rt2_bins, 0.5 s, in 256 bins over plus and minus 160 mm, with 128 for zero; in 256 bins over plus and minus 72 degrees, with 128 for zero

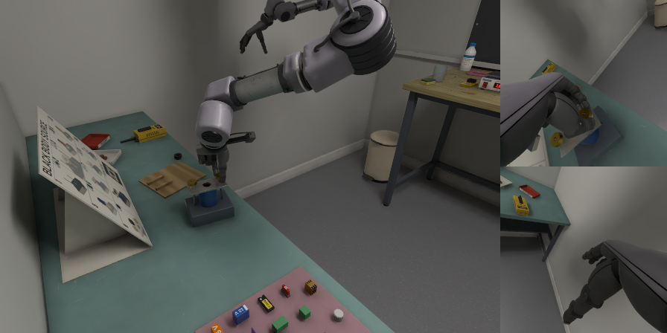R 402 -424 293, 0 0 -100, 100 0 0, 96, tips 15 -12 123, 26 105 124, 5 106 125, -16 106 122, -40 102 103. L 284 430 121, 0 0 -100, -48 88 0, 19, tips 18 -28 124, 22 -63 125, 5 -62 125, -12 -43 56, -28 -40 51. Base. Camera 14 1092 564, 23 -83 -51, -97 -26 -2

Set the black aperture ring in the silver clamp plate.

0 128 128 128 128 128 128 0 128 128 128 128 128 128 128 128 128 128 128 128 128 128 128 128 128 128 128 128 128 170 126 132 129 129 123 128 128 121 129 128 129 134 128 129 132 128 128 128
